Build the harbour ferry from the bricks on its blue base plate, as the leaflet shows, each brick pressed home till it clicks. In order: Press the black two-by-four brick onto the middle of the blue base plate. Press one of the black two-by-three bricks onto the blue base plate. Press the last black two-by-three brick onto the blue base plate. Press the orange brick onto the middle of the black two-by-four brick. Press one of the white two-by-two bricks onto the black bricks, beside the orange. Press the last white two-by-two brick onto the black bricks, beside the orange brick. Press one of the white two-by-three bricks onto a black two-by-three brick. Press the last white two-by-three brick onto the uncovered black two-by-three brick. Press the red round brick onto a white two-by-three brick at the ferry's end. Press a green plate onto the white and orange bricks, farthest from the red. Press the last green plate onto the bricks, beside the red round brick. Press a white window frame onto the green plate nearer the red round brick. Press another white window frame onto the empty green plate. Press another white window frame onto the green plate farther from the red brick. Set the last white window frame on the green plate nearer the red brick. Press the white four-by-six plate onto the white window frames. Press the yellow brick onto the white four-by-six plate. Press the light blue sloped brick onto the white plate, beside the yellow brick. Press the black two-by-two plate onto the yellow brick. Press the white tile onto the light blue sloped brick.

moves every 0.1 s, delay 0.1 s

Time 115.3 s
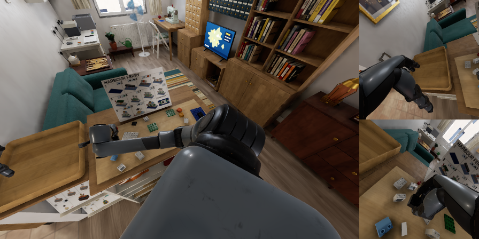C551 R404652341499600499461500592026t517524623i525566625m506567624r486543556e505612319 L368587282500600500585500447096t517513622i529394623m506393625r482393621e397583190 E442551

R548502526500517499500
R548502526500517499500
R546502527500518499500
R545502530500518499500e524500501
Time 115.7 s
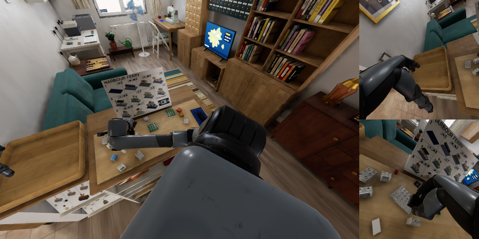C551 R424653352499600500485500599026t517524623i525566625m506567624r486543556e518615319 L368587282500600500585500447096t517513622i529394623m506393625r482393621e397583190 E442551

R543502533500518499500e521498502
R540502535501518499500e517498502
R539502535500517499500e515498502
R541501535500517500500e515497501
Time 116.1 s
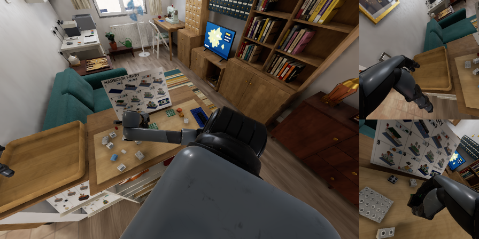C551 R442654366499600500512500599026t517524623i525566625m506567624r486543556e528614319 L368586282500600500585500447096t517513622i529394623m506393625r482393621e397583190 E442551

R543501532501517500500e516497500
R544501530501516499500
R546501528500516499500
R547501526500516500500
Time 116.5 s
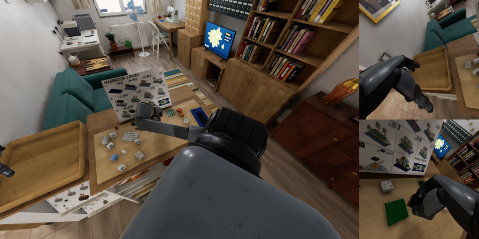C551 R460654380500600500536500593026t517524623i525566625m506567624r486543556e534613319 L368587282500600500585500447096t517513622i529394623m506393625r482393621e397583190 E442551

R547501523500516500500
R549501520500516499500e517497498
R550501518501517499500e517496498
R551501516501517499500
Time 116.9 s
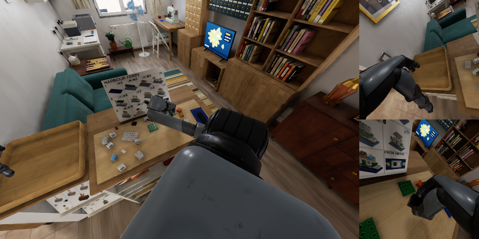C551 R481655390500600500557500582026t517524623i525566625m506567624r486543556e541612318 L368587282500600500585500447096t517513622i529394623m506393625r482393621e397583190 E442551

R551501515500517500500
R550501515500517500500
R549501518500517499500
R548501522500517499500e505494506
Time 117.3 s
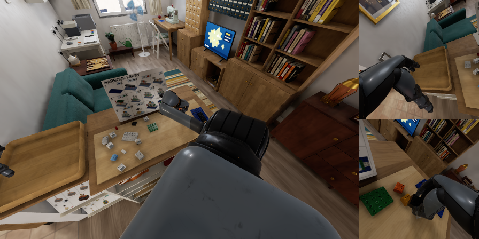C551 R503655397499600500576500565026t517524623i525566625m506567624r486543556e547612316 L368587282500600500585500447096t517513622i529394623m506393625r482393621e397583190 E442551

R547501525500517499500e503493510
R546501526500517500500e500493512
R540502522501515500500e498494512
R531504517501512499500e498494510
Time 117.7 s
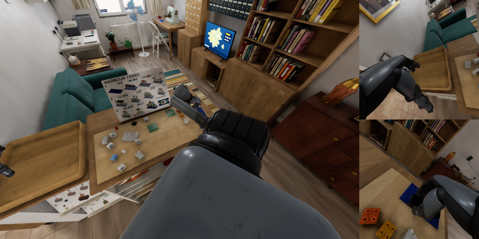C551 R523656408500600500590500544026t517524623i525566625m506567624r486543556e549609319 L368587282500600500585500447096t517513622i529394623m506393625r482393621e397583190 E442551

R520507511501508499500
R509509505
R503508501500501500500
R501504500
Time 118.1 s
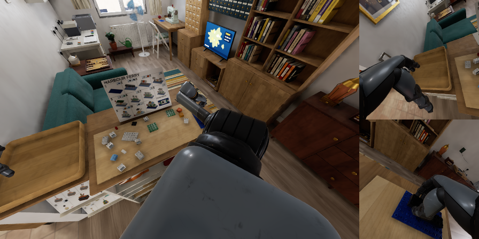C551 R532659413500600501595500532026t517524623i525566625m506567624r486543556e547607322 L368587282500600500585500447096t517513622i529394623m506393625r482393621e397583190 E442551

R500501500
hold
hold
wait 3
R499506501
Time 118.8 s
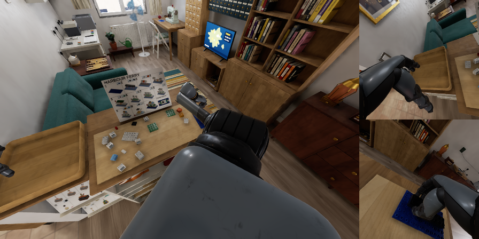C551 R533660413500600501595500532026t517524623i525566625m506567624r486543556e547607322 L368587282500600500585500447096t517513622i529394623m506393625r482393621e397583190 E442551

R499512501
R499513501
R499511500501499500500
R499508499
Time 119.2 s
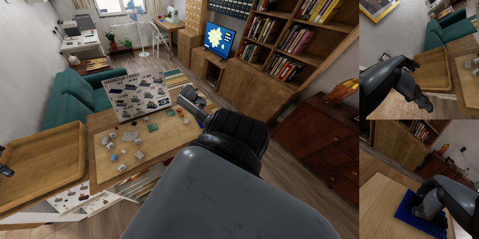C551 R532664414500600500595500532026t517524623i525566625m506567624r486543556e546608323 L368587282500600500585500447096t517513622i529394623m506393625r482393621e397583190 E442551

R500506499500500500500
R500503499
R499501498
R501501497
